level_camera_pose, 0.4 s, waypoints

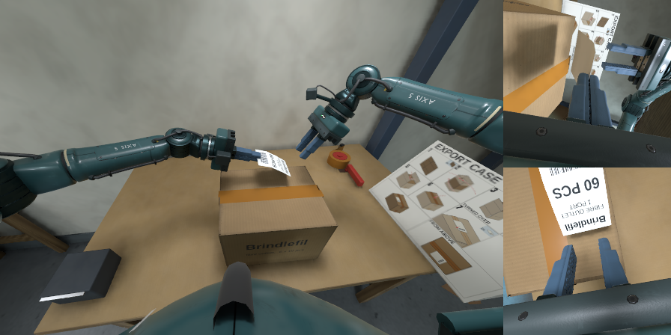R 149 285 401, -50 86 -5, -9 0 100, 28. L 13 295 387, 95 29 10, 29 -96 3, 0. Base. Head -4 41. Camera 600, 0 66 75, 100 0 0
R537571350450586495491500600028 L503574347595529510529404503000 B500500500 E500500

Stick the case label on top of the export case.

R537572351 L503575347
